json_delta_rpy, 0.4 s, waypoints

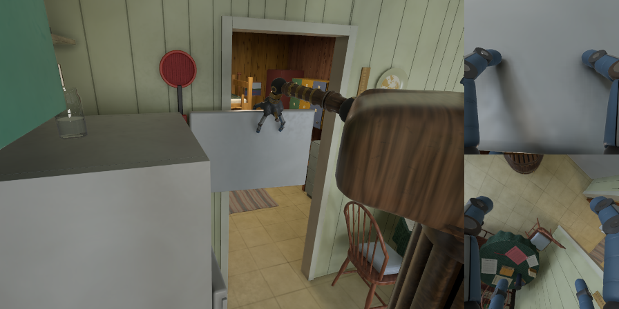R 637 -95 1860, 2 14 -99, 83 55 10, 195, tips 0 -110 179, 109 0 179, 0 109 179, -109 0 179. L 866 779 1589, 52 36 -78, -85 21 -48, 169, tips 0 95 178, 95 0 179, 0 -94 179, -94 0 179. Camera -536 301 1917, 84 42 -35, 46 -89 2

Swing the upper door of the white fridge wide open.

{"right": {"position": {"x": 0.0, "y": 0.8, "z": 0.0}}, "left": {"position": {"x": 13.8, "y": 17.0, "z": -0.1}, "rotation": {"roll": -0.2, "pitch": -1.8, "yaw": 1.5}, "thumb": {"thumb_x": 0.0, "thumb_y": -0.1, "thumb_z": 0.0}, "index": {"index_x": -0.4, "index_y": -0.1, "index_z": 0.1}, "middle": {"middle_x": 0.0, "middle_y": -0.4, "middle_z": -0.1}, "ring": {"ring_x": -0.3, "ring_y": 0.0, "ring_z": 0.0}}}
